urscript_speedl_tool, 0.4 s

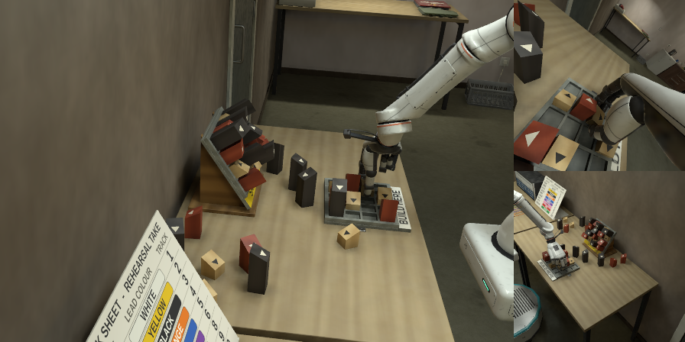R 374 767 1522, -2 100 1, 13 0 99, 40, tips 20 33 176, 34 94 178, 9 95 178, -14 60 80, -31 59 72. Base. Camera 814, 3 44 90, 100 -6 0

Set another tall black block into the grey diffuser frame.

speedl(in_tool([0.024, -0.017, -0.149, 0.01, 0.02, -0.02]), a=5)
rq_move(132)
set_thumb([0.003, -0.021, 0.000])
set_index([0.000, 0.037, 0.000])
set_middle([0.000, 0.036, 0.000])
set_ring([0.001, -0.008, 0.019])
set_little([-0.001, -0.007, 0.021])
set_base([0.000, 0.000, 0.000])
